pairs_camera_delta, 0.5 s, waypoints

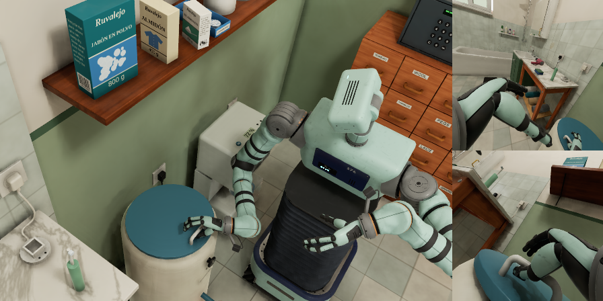R -123 281 1492, -86 44 26, -51 -70 -50, 32, tips 13 17 105, 18 61 105, 3 61 105. L 230 205 1125, -74 -4 67, 55 -60 58, 81, tips 13 10 103, 18 -89 104, 3 -89 105. Camera 1984, 11 -67 -73

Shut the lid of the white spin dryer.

R: position x=+0 y=+8 z=+9 rotation rx=-0.6 ry=+0.8 rz=+0.7 grip=-1 thumb thumb_x=+0 thumb_y=+1 thumb_z=+0 | L: position x=+0 y=+0 z=+0
